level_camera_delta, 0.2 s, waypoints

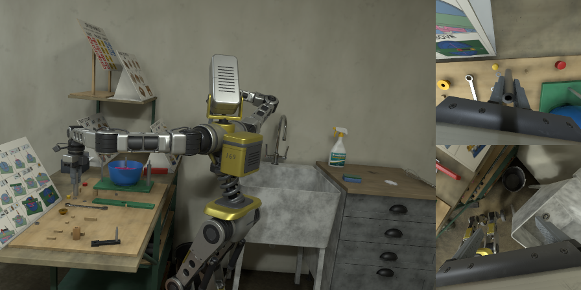R 18 283 1916, 0 100 0, 56 0 83, 110. L -570 497 1407, 0 100 0, 27 0 96, 19. Base. Camera 580, 2 20 98, 100 -9 0

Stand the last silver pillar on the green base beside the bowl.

R500500500 L523401560500500499482 B500500500
